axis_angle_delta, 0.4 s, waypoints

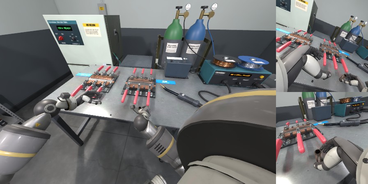R 510 -298 43, 72 0 -69, -1 -100 0, 42, tips 13 12 104, 18 66 106, 3 67 105, -11 67 102, -23 69 92. L 603 -90 196, -33 -82 -47, -93 38 0, 50, tips 13 -8 105, 18 -71 105, 3 -71 105, -10 -71 102, -23 -73 92. Head -36 40. Camera 192 -49 541, 62 -45 -64, -58 -81 0

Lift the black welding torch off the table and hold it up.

right position: -1.2 -0.1 2.4; gripper: 6.5; thumb: 0.0 -1.3 0.0; index: 0.0 1.4 -0.1; middle: 0.0 1.4 0.0; ring: 0.0 1.3 0.0; little: 0.0 1.2 -0.2
left position: 0.0 0.0 0.0; gripper: 5.0; thumb: 0.0 0.0 0.0; index: 0.0 0.0 0.0; middle: 0.0 0.0 0.0; ring: 0.0 0.0 0.0; little: 0.0 0.0 0.0
